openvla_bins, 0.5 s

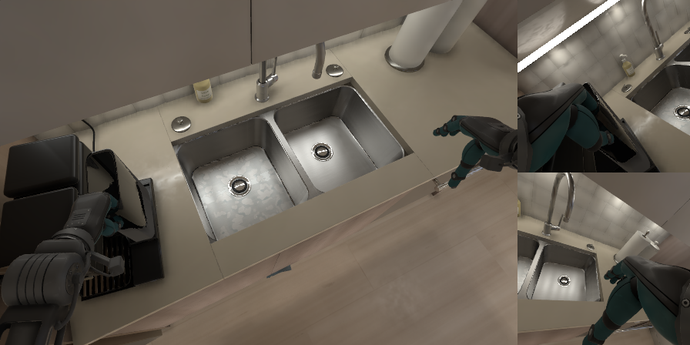R 383 -34 575, -4 42 91, 6 -90 42, 96, tips 15 -12 123, 21 106 124, 4 106 125, -13 107 122. L -304 94 611, -2 24 97, 15 96 -23, 3, tips 15 -31 125, 21 -50 125, 4 -47 122, -12 -50 123. Base. Camera 803, 2 -45 -89

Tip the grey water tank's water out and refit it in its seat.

128 128 128 128 128 128 255 128 128 128 128 128 128 128 128 128 128 128 128 128 128 128 128 128 128 0 128 128 128 128 128 128 128 128 128 128 128 128 128 128 128
